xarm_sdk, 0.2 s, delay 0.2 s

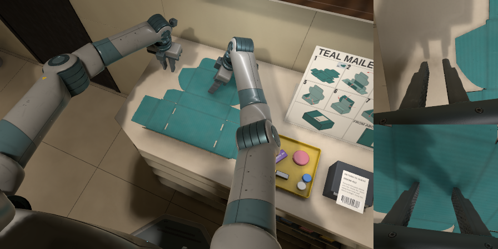R 772 -55 18, 3 35 -94, -100 10 0, 59. L 798 149 46, 14 6 -99, -8 -99 -7, 26. Base. Camera 145 -192 934, 41 19 -89, 27 -96 -9
right.set_servo_cartesian([772.1, -55.0, 18.1, -180.0, 20.4, -95.5])
right.set_gripper_position(393)
left.set_servo_cartesian([797.9, 149.2, 45.8, -176.1, -7.7, -5.2])
left.set_gripper_position(171)
base.move(0.0, 0.0, 0.0)

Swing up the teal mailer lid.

right.set_servo_cartesian([771.3, -54.3, 4.0, -180.2, 20.3, -95.6])
right.set_gripper_position(396)
left.set_servo_cartesian([799.3, 148.3, 31.6, -176.1, -8.0, -5.4])
